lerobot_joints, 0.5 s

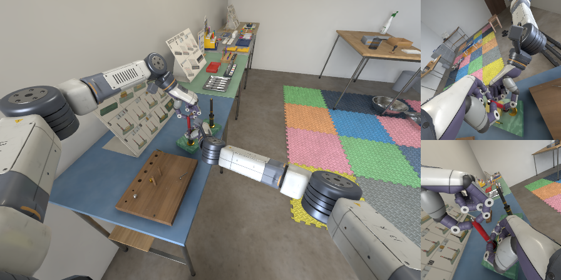R joints 64 1 -86 72 -1 -42 148, 655 220 872, 30 85 -44, 94 -33 0, 1, tips 18 35 107, 19 56 108, 7 45 63, -10 43 56, -22 42 51. L joints 91 38 -93 60 125 -71 -63, 655 214 937, -2 0 -100, -19 98 0, 2, tips 21 -34 107, 18 -57 108, 6 -45 62, -10 -43 56, -22 -42 51. Torso joints 632. Head 12 44. Camera 131 17 1348, 71 15 -69, 20 -98 0
{"right_j1.pos": 63.6, "right_j2.pos": 0.9, "right_j3.pos": -86.2, "right_j4.pos": 71.5, "right_j5.pos": -1.0, "right_j6.pos": -41.9, "right_j7.pos": 148.0, "right_grip.pos": 1, "right_thumb_x.pos": 17.9, "right_thumb_y.pos": 34.5, "right_thumb_z.pos": 107.5, "right_index_x.pos": 18.5, "right_index_y.pos": 56.2, "right_index_z.pos": 108.0, "right_middle_x.pos": 6.6, "right_middle_y.pos": 44.6, "right_middle_z.pos": 62.8, "right_ring_x.pos": -10.1, "right_ring_y.pos": 43.4, "right_ring_z.pos": 55.8, "right_little_x.pos": -21.9, "right_little_y.pos": 42.1, "right_little_z.pos": 51.1, "left_j1.pos": 91.4, "left_j2.pos": 38.3, "left_j3.pos": -92.8, "left_j4.pos": 60.2, "left_j5.pos": 124.8, "left_j6.pos": -70.9, "left_j7.pos": -62.9, "left_grip.pos": 2, "left_thumb_x.pos": 21.1, "left_thumb_y.pos": -34.3, "left_thumb_z.pos": 106.6, "left_index_x.pos": 18.4, "left_index_y.pos": -57.0, "left_index_z.pos": 108.2, "left_middle_x.pos": 6.3, "left_middle_y.pos": -44.9, "left_middle_z.pos": 62.1, "left_ring_x.pos": -10.5, "left_ring_y.pos": -43.2, "left_ring_z.pos": 56.1, "left_little_x.pos": -22.5, "left_little_y.pos": -41.7, "left_little_z.pos": 51.0, "t1.pos": 632.0, "pan.pos": 11.8, "tilt.pos": 43.7}

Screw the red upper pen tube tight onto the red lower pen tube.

{"right_j1.pos": 63.6, "right_j2.pos": 1.0, "right_j3.pos": -86.2, "right_j4.pos": 71.5, "right_j5.pos": -0.9, "right_j6.pos": -41.8, "right_j7.pos": 147.9, "right_grip.pos": 0, "right_thumb_x.pos": 20.2, "right_thumb_y.pos": 61.5, "right_thumb_z.pos": 86.5, "right_index_x.pos": 24.6, "right_index_y.pos": 31.1, "right_index_z.pos": 85.9, "right_middle_x.pos": 6.6, "right_middle_y.pos": 44.1, "right_middle_z.pos": 63.0, "right_ring_x.pos": -10.3, "right_ring_y.pos": 42.8, "right_ring_z.pos": 55.9, "right_little_x.pos": -21.4, "right_little_y.pos": 42.2, "right_little_z.pos": 51.3, "left_j1.pos": 89.9, "left_j2.pos": 30.8, "left_j3.pos": -89.8, "left_j4.pos": 46.6, "left_j5.pos": 126.5, "left_j6.pos": -85.5, "left_j7.pos": -81.8, "left_grip.pos": 0, "left_thumb_x.pos": 20.2, "left_thumb_y.pos": -60.4, "left_thumb_z.pos": 88.6, "left_index_x.pos": 24.4, "left_index_y.pos": -33.1, "left_index_z.pos": 87.3, "left_middle_x.pos": 6.3, "left_middle_y.pos": -44.9, "left_middle_z.pos": 63.0, "left_ring_x.pos": -10.6, "left_ring_y.pos": -43.3, "left_ring_z.pos": 56.0, "left_little_x.pos": -22.2, "left_little_y.pos": -41.6, "left_little_z.pos": 51.2, "t1.pos": 632.1, "pan.pos": 11.8, "tilt.pos": 43.7}
